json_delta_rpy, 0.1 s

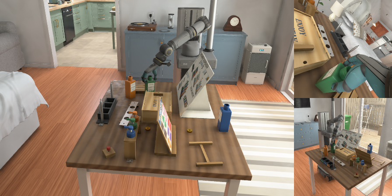R 526 -299 115, 0 0 -100, 41 -91 0, 47, tips 13 9 104, 17 68 105, 4 68 105. Base. Camera 1919 -211 692, -89 -7 -44, -8 100 1

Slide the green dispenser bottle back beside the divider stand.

{"arm": {"position": {"x": 0.0, "y": 0.0, "z": -3.0}, "grip": 0.40}}
